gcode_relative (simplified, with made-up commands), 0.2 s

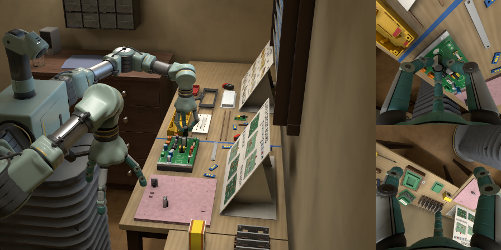R 386 -318 318, 0 0 -100, 0 100 0, 142, tips 0 -82 147, 71 41 147, -71 41 147. L 456 483 83, 0 0 -100, 98 -19 0, 20, tips 0 18 146, 16 -9 147, -16 -9 147. Base. Camera 708 -1236 984, -12 88 -46, 99 14 0

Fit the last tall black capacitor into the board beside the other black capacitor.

T2 G91 G1 X0.5 Y0.2 Z-6.6 A-0.2 B0.0 C0.1 S5.2
